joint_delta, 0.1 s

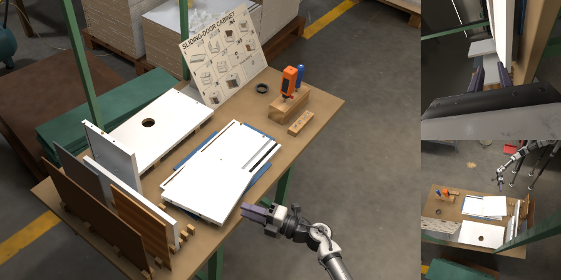R joints 107 36 -77 78 -57 47 -3, 712 -386 88, 97 23 -5, -4 -5 -100, 29. Torso joints 670. Base. Camera 361 216 1114, 43 -54 -72, -77 -63 1

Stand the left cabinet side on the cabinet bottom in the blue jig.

R502459510475520496482500 B500500500
